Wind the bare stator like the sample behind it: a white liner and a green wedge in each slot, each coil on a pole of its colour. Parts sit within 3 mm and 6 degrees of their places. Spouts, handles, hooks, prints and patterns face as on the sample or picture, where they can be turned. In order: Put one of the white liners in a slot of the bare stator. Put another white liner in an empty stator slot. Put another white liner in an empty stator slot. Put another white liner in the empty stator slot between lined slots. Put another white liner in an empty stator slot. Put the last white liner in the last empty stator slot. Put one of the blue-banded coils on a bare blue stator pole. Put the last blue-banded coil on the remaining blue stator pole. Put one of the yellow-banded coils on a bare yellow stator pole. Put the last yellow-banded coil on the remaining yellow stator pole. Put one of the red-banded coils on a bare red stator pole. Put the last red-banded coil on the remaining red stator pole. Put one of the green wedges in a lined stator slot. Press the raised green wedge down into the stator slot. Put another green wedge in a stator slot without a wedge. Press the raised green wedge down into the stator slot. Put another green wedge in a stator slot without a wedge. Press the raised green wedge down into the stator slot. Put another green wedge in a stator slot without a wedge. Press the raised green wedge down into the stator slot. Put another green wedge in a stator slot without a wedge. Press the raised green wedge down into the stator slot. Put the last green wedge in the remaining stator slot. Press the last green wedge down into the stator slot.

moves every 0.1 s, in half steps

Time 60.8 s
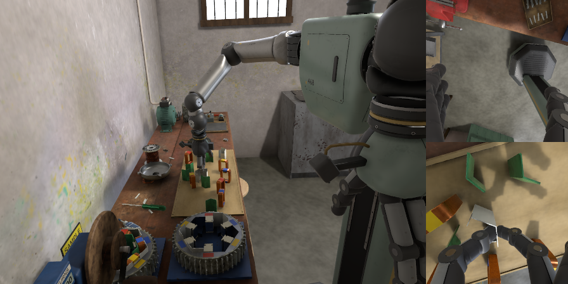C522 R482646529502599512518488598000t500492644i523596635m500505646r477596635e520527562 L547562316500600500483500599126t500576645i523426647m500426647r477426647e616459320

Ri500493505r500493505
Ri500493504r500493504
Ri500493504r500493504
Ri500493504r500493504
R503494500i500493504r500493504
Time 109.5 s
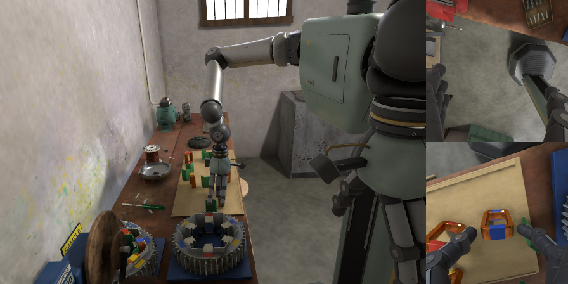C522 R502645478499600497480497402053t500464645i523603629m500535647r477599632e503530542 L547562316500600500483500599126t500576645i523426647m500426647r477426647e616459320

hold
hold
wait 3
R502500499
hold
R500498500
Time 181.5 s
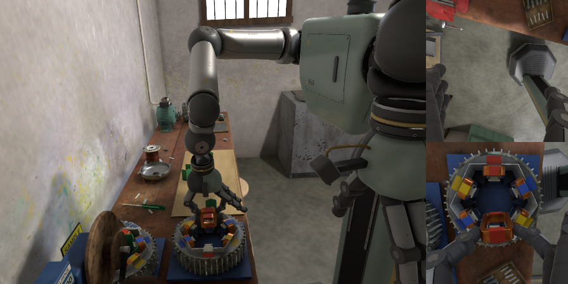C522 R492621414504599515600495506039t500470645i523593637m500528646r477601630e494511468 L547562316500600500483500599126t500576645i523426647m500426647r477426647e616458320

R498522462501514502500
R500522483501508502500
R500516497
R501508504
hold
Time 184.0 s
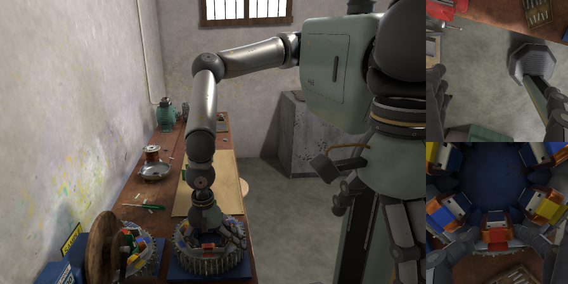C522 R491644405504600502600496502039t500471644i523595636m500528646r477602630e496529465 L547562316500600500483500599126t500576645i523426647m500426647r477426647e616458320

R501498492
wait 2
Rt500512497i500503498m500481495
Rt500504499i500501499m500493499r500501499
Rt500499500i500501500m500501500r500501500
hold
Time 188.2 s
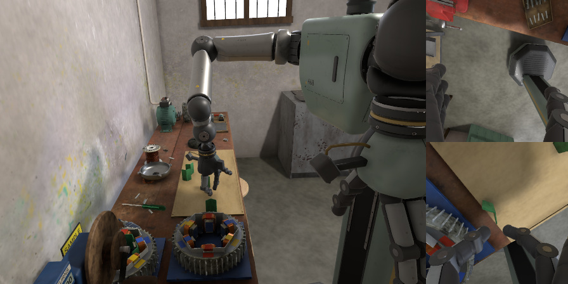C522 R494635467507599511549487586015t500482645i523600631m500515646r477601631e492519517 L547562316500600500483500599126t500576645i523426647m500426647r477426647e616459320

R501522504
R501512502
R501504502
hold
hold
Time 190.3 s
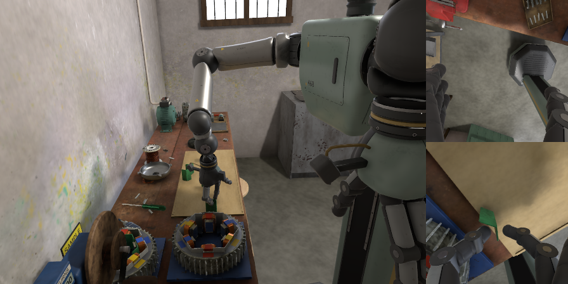C522 R495646467506599511546487588013t500483645i523600631m500514646r477600631e493529517 L547562316500600500483500599126t500576645i523426647m500426647r477426647e617459321

Rm500496500
Rt500505500m500496500
Rt500505500m500496500
Rm500496500
Rt500505500m500495500
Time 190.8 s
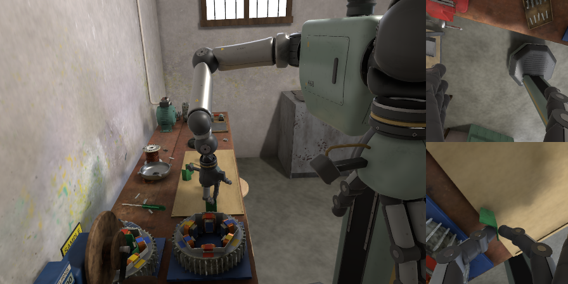C522 R495646467506599511546487588001t500490645i523600632m500509646r477600631e493529517 L547562316500600500483500599126t500576645i523426647m500426647r477426647e617459321

Rt500505500m500495500
Rt500505498m500492497r500502498
Rt500517491i500500499m500474484r500499500
Rt500527482i500497502m500460468r500497503
Rt500530479i500495504m500457463r500495504
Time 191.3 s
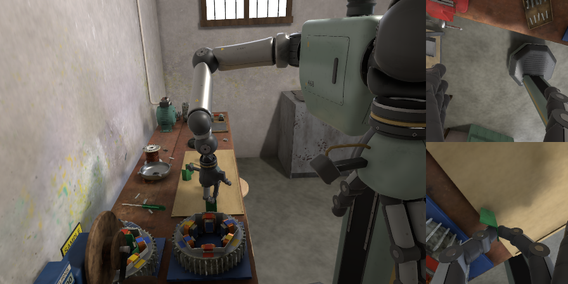C522 R495646467506599511546487588000t500493644i523595635m500506646r477597635e493529517 L547562316500600500483500599126t500576645i523426647m500426647r477426647e617459321

Rt500530479i500495504m500456463r500495504
R500494503t500529480i500497502m500456464r500494504
R501488502i500497502
R501476502r500496503
R502462503i500497502r500495503
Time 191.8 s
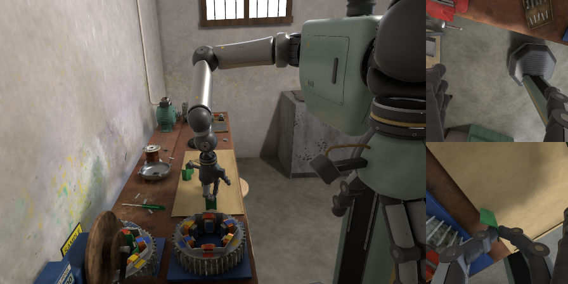C522 R494642468506599511546487588000t500494643i523590639m500506646r477590639e493527518 L547562316500600500483500599126t500576645i523426647m500426647r477426647e617459321

R501448502
R503436500r500498501
R503426490500508500500i500498501r500498501
R505424472500520500500r500497501
R510436449500530500500e492464461
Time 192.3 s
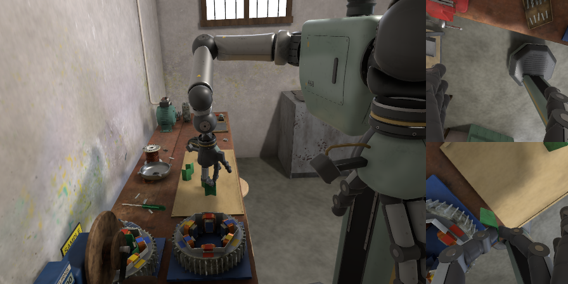C522 R495626465506599511552488584000t500494643i523586641m500506646r477585642e493518520 L547562316500600500483500599126t500576645i523426647m500426647r477426647e617459321

R514458426500534500500i500498501r500497502e487462433
R516480415502536499500i500497501r500495502e485480417
R516492412502536499500
R513502419500532500500i500497501r500498501
R513510432498528501500i500496502r500498501
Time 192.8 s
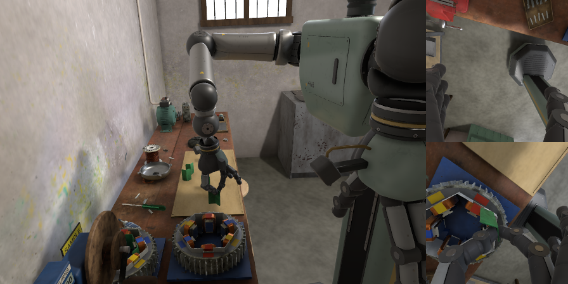C522 R499621440510599509578486561000t500494643i523582643m500506646r477579645e490514501 L547562316500600500483500599126t500576645i523426647m500426647r477426647e617459321

R510516449498524501500i500495502
R507522465500520500500
R505524479500514500500
R503520493498506501500
R503512500498502501500
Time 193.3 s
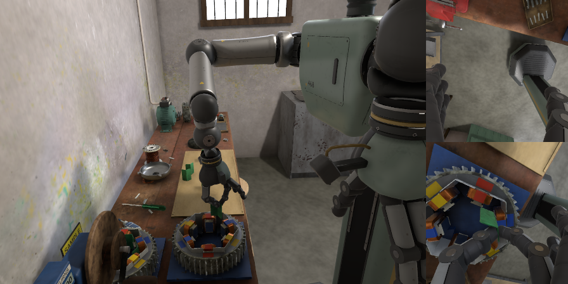C522 R500627433511599508586487550000t500494643i523578645m500506646r477578645e489520493 L547562316500600500483500599126t500576645i523426647m500426647r477426647e617459321

R502504503
hold
hold
R502504503
R502510503
R502512503
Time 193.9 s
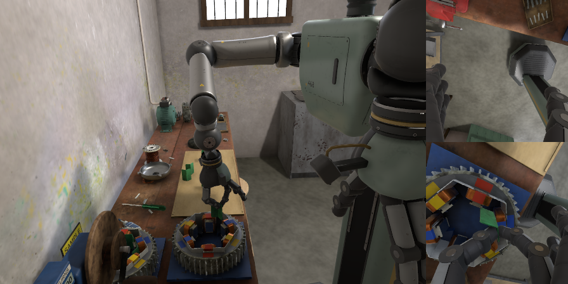C522 R500628433511599507586487549000t500494643i523578645m500506646r477578645e489522493 L547562316500600500483500599126t500576645i523426647m500426647r477426647e617459321

R502512503
R502510503
R501510502
R501508502
R504508502
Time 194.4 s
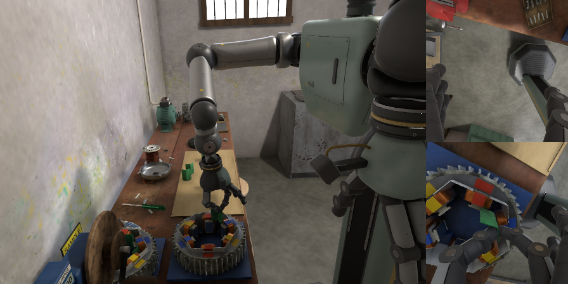C522 R500631433511599507586487550000t500494643i523578645m500506646r477578645e489524492 L547562316500600500483500599126t500576645i523426647m500426647r477426647e617459321

R502508503
R501508504
R501508504
hold
hold
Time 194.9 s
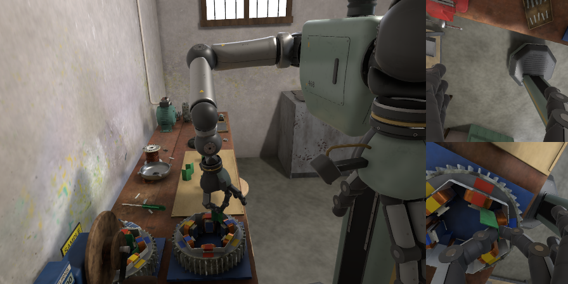C522 R500632433511599507586487550000t500494643i523578645m500506646r477578645e489524492 L547562316500600500483500599126t500576645i523426647m500426647r477426647e617459321

R501512504494500509500
R501518504488500521500t500528482
R502522506486500525500
R503524508487500524500t500528481
R500522507492500516500
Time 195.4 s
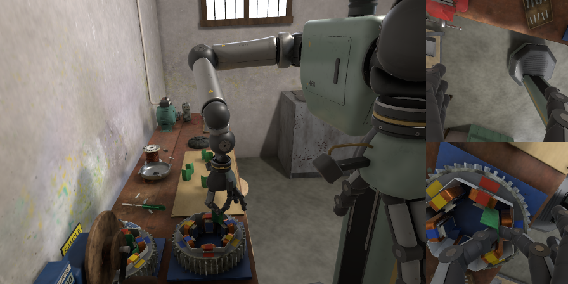C522 R501634433494600498586506550000t500494643i523578645m500506645r477578645e489525497 L548562316500600500483500599126t500576645i523426647m500426647r477426647e616459321

hold
hold
hold
R499524508
R498534511e502518496
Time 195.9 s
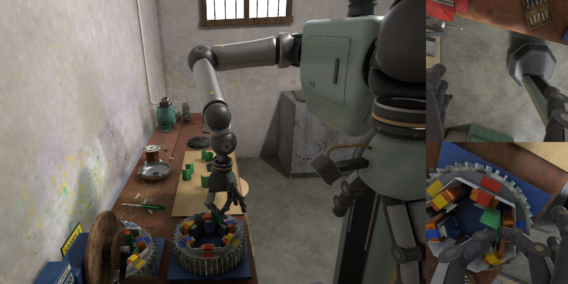C522 R501635433493600497586508550000t500493643i523578645m500506645r477578645e489526497 L547562316500600500483500599126t500576645i523426647m500426647r477426647e616459320

R498540511e500516497
R499538508e502522496
hold
hold
hold
R499506506t500523486m500465476
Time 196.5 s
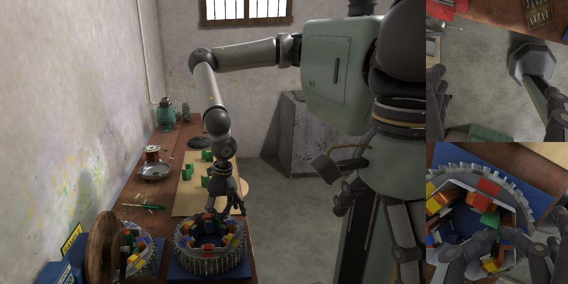C522 R501639433493600496586508550000t500493643i523578645m500506645r477578645e490528497 L547562316500600500483500599126t500576645i523426647m500426647r477426647e616459320

R501498504t500508496m500486494
R501496502t500500499m500499500
Rt500500499m500501500
hold
R501496502500502500500t500500499m500500499
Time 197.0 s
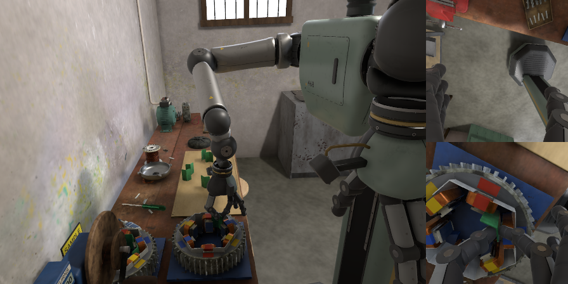C522 R501638433493600497586508550000t500491644i523578645m500509646r477578645e490528496 L547562316500600500483500599126t500576645i523426647m500426647r477426647e617459321

R501488502500514500500
R503478500500526500500
R510474493500530497500
R513476488500536493500i500502499r500502499
R513484491498564494500t500498501i500512494m500501501r500513493
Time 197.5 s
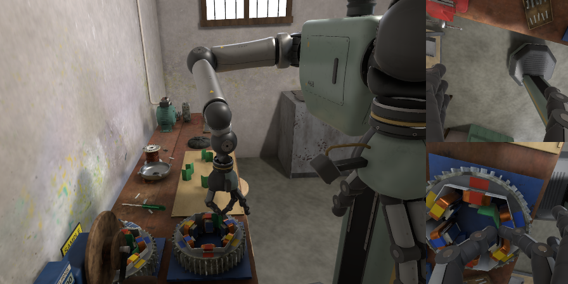C522 R502633431496600499597505522000t500491643i523578644m500508645r477578645e490527495 L547562316500600500483500599126t500576645i523426647m500426647r477426647e617459321

R506494498499592498500t500497501i500517491m500502501r500514492e501516494
R501500502500606500500t500497502i500514492m500503501r500514492e501506487
R501500502500610500500i500513491m500502501r500513491e500496486
R501500502500610500500t500498501i500509493r500511491e500502490
R501500502498602501500i500507494r500508493e500498490
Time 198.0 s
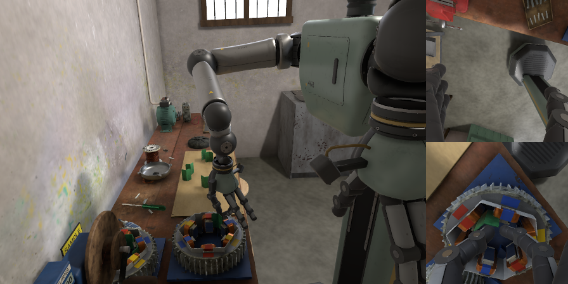C522 R502633431497600503572504431006t500488645i523600632m500511647r477599632e490528493 L547562316500600500483500599126t500576645i523426647m500426647r477426647e617459321

R501504502498562501500i500504496
R502510503r500503498
R502514506
R501518509500500500500i500502498e500504497
R501524509e500506497
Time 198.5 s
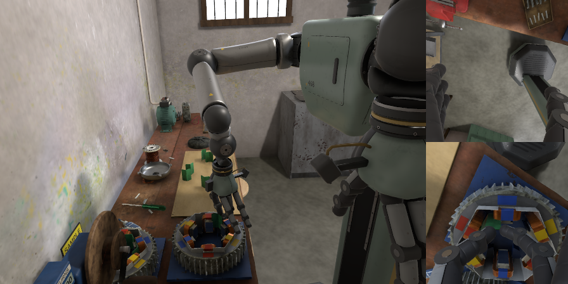C522 R502634432497600503558504419004t500489643i523598633m500511647r477603629e490528492 L547562316500600500483500599126t500576645i523426647m500426647r477426647e617459321

R503532508t500497502e502518499
R503540508t500494504i500502498e503526500
R503544508e504532502
R505534507t500492505
Rt500490506
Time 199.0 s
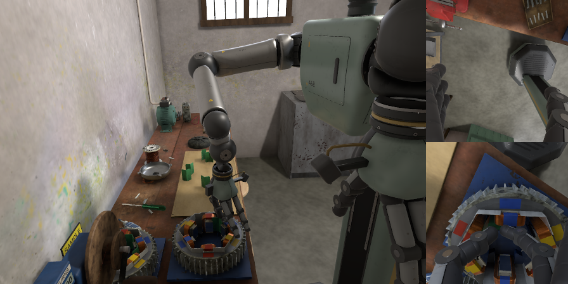C522 R502639432496600503558505419001t500492641i523596635m500511647r477603629e490531492 L547562316500600500483500599126t500576645i523426647m500426647r477426647e616459320

Rt500489506
Rt500488507
R505524504t500484507m500503500
R503514505t500480507i500504497m500506500
R501504504t500478507m500505500
R499500506t500478506m500503500
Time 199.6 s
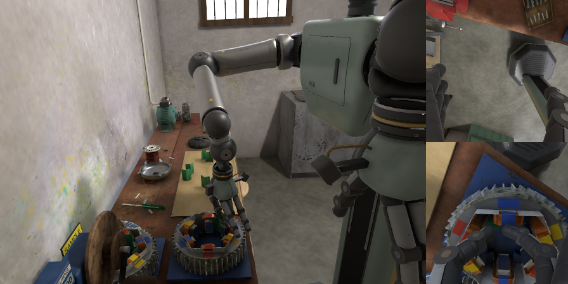C522 R502638432497600503558505419011t500487644i523598634m500516647r477603629e490531492 L547562316500600500483500599126t500576645i523426647m500426647r477426647e616459321

R499494506t500480505i500504496
R500486507i500504496
R502474506t500502499
R499464516500506500500t500511497
R497460530499512498500t500512496
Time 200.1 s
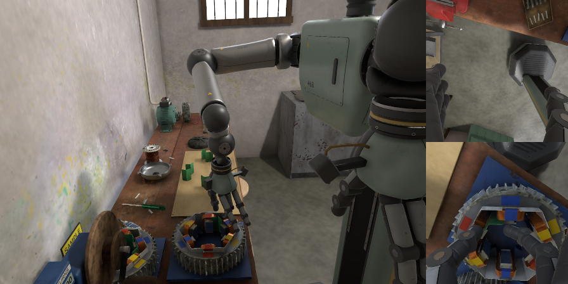C522 R501633434497600503557504418025t500473648i523599633m500516647r477603629e490528495 L547562316500600500483500599126t500576645i523426647m500426647r477426647e617459321

R492468547496522498500t500509497
R488478565496532498500
R485488575496538498500e510492583
R485494575496538498500e515490583
R487498575497538500500
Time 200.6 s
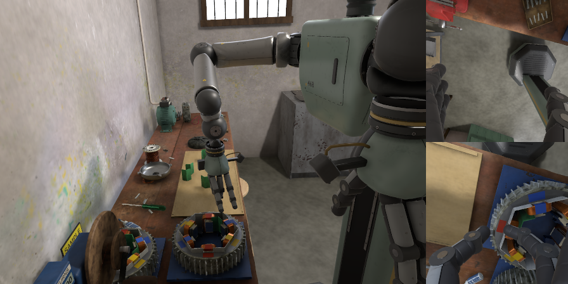C522 R498628450500600500530500405017t500482645i523599633m500516647r477603629e492524516 L547562316500600500483500599126t500576645i523426647m500426647r477426647e617459321

R488500573496536501500
R487500575496538501500
R486500576494538499500
R484500578494538499500
R486500576497538500500
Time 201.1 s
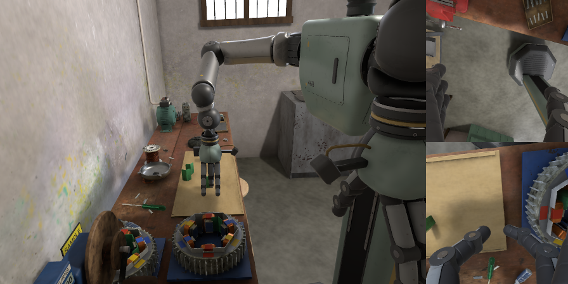C522 R493628470500600496495496400017t500482645i523599633m500516647r477603629e501524539 L547562316500600500483500599126t500576645i523426647m500426647r477426647e617459321

R486500574497536500500e542492566
R488500573496536501500
R486498574497538502500
R487498575497538502500
R486500576497538502500
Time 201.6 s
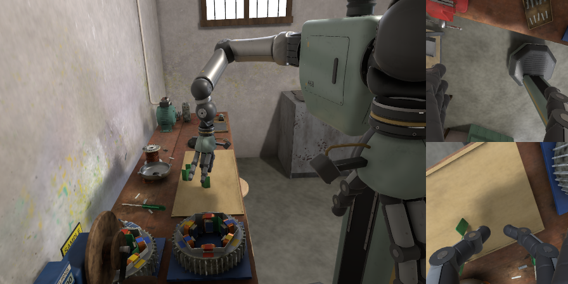C522 R489627490497600493460493409017t500482645i523599633m500516647r477603629e515524557 L547562316500600500483500599126t500576645i523426647m500426647r477426647e617459321

R486504574497538502500
R487510571497538502500
R489516567497536502500
R491524556498532504500
R494530543498528504500
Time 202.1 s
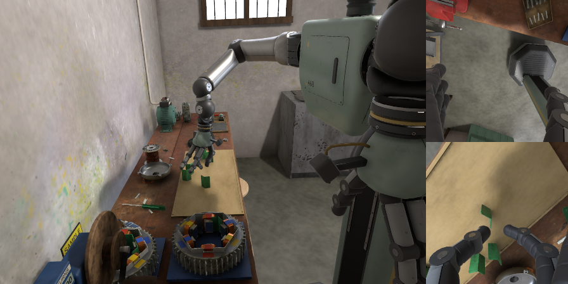C522 R485631508492599492432489428017t500482645i523599633m500516647r477603629e528525568 L547562316500600500483500599126t500576645i523426647m500426647r477426647e616459321

R497534527497522502500
R498532511500516503500e496504498
R500526503
R502518499500502500500
hold
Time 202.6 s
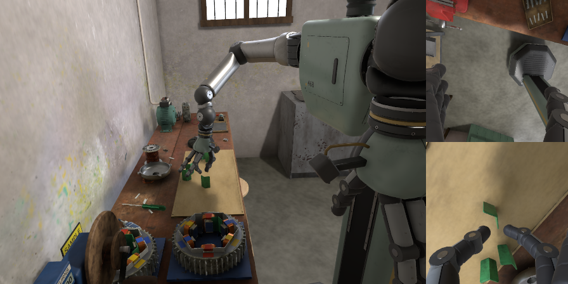C522 R484639512490599492423488437017t500482645i523599633m500516647r477603629e529527568 L547562316500600500483500599126t500576645i523426647m500426647r477426647e616459321

R503502500
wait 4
R502498499
hold
R502498499
R502498499
hold
hold
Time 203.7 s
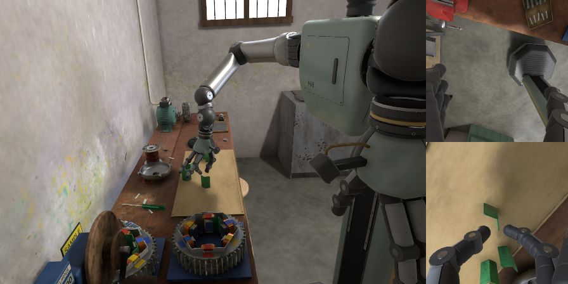C522 R484640512490599492424488437017t500482645i523599633m500516647r477603629e529527568 L547562316500600500483500599126t500576645i523426647m500426647r477426647e616459321

R500508497
R499516496
R499522498
R499524498500500503500
R502520499
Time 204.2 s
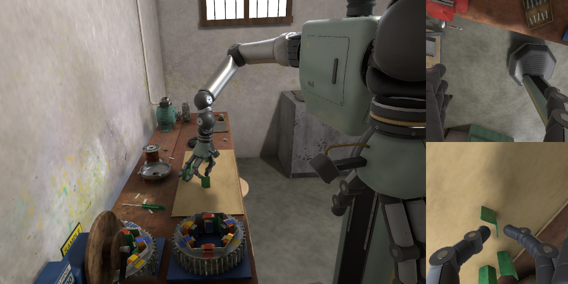C522 R484644511490599492424487437017t500482645i523599633m500516647r477603629e527529567 L547562316500600500483500599126t500576645i523426647m500426647r477426647e616459321

R503512500
hold
hold
hold
Rt500503500m500496500
Rt500505500m500495500
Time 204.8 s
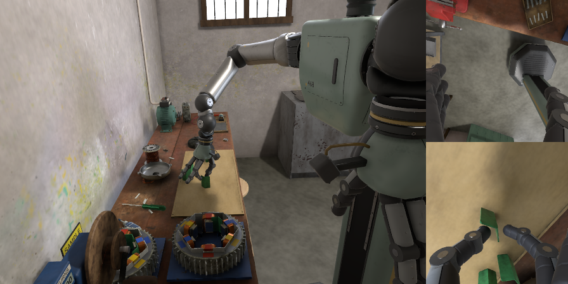C522 R484646511489599492424487437014t500483645i523599633m500515647r477603629e527530566 L547562316500600500483500599126t500576645i523426647m500426647r477426647e617459321

Rm500495500
Rt500505500m500495500
Rt500505500m500495500
Rt500505500m500495500
Rt500505500m500495500
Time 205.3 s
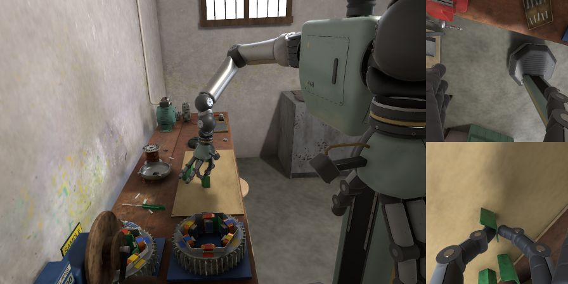C522 R484646511489599492424487437002t500489645i523599633m500509647r477603629e527530566 L547562316500600500483500599126t500576645i523426647m500426647r477426647e617459321

Rt500505500m500495500
Rt500506497i500503497m500489495
Rt500518490i500501499m500471482r500497503
Rt500528481i500498502m500458466r500494505
Rt500530479i500495504m500456462r500492506
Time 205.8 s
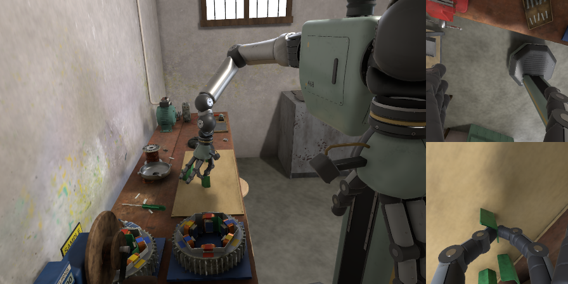C522 R484646511489599492424487437000t500493644i523596635m500506646r477599633e527530566 L547562316500600500483500599126t500576645i523426647m500426647r477426647e616459321

Rt500530479i500495504m500456462r500494505
R502494499i500494504r500494505
R502486499t500529480r500493505
R503474500i500497502m500455462r500494504
R503462500i500495503
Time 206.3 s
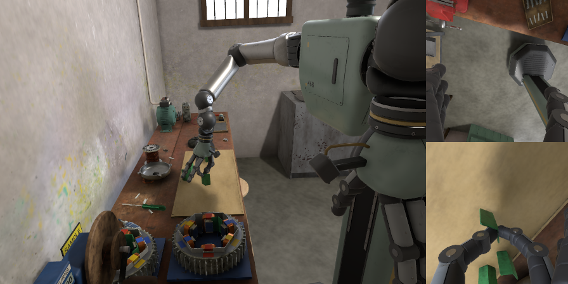C522 R484642511489599492424487437000t500493643i523590639m500506646r477589640e528529567 L547562316500600500483500599126t500576645i523426647m500426647r477426647e617459321

R500446500i500495503r500496502
R500434500r500495503
R501426484i500496502r500495503
R503424459499502498500r500495502
R499438430500504500500e454478469
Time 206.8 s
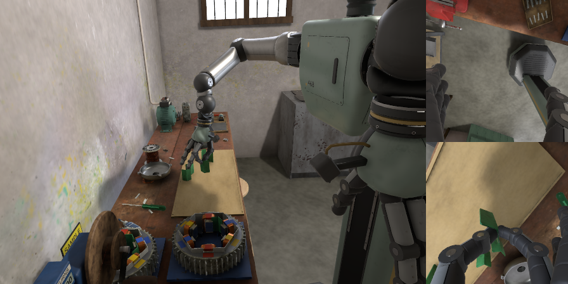C522 R484624505489599491423486438000t500493643i523583643m500506646r477582643e530524569 L547562317500600500483500599126t500576645i523426647m500426647r477426647e616459321

R498460408500506500500i500497501r500498501e431484448
R499480395t500529481i500497501r500496502e420492432
R501494391500504500500e418500423
R500498390500506500500i500496501r500497501e419502418
R500498394e428504409
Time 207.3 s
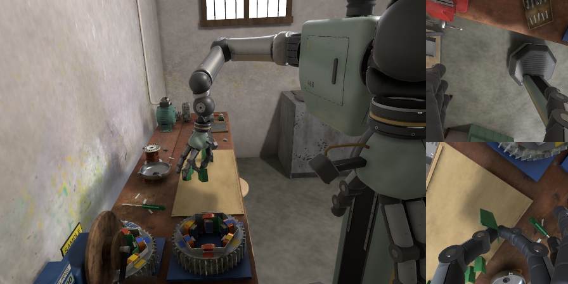C522 R483620479489599492420487441000t500493644i523580644m500506646r477578645e509522551 L547562316500600500483500599126t500576645i523426647m500426647r477426647e616459321

R501498391500504500500e431502404
R500498394498506501500
R499498392
R500500397498504501500
R499498392498504501500
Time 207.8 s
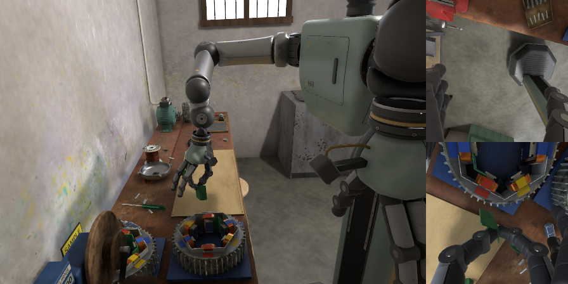C522 R483620447488599492418486445000t500493644i523577645m500506646r477578645e494524524 L547562316500600500483500599126t500576645i523426647m500426647r477426647e617459321

R500498394500504500500e471500388
R502498396501504502500
R500498397500506503500
R500502404
R502508420498504501500
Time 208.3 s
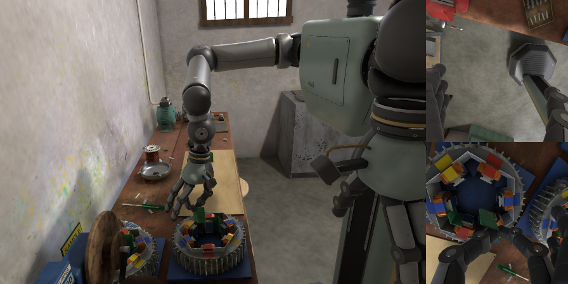C522 R483621419488599493416486448000t500493644i523577645m500506646r477578645e489525495 L547562316500600500483500599126t500576645i523426647m500426647r477426647e617459321

R502514437
R501520453
R500522473
R500520490
R500514500
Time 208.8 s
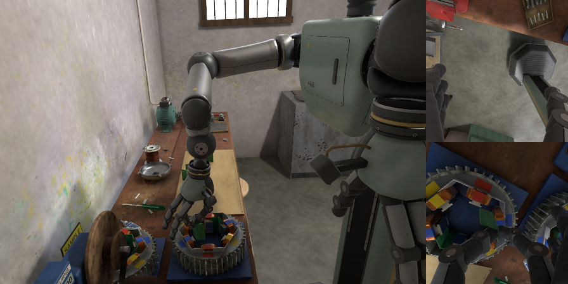C522 R483626409487599493415486449000t500493644i523577645m500506646r477578645e491530483 L547562316500600500483500599126t500576645i523426647m500426647r477426647e617459321

Re500498497
R502500503500502500500
hold
hold
R503502500
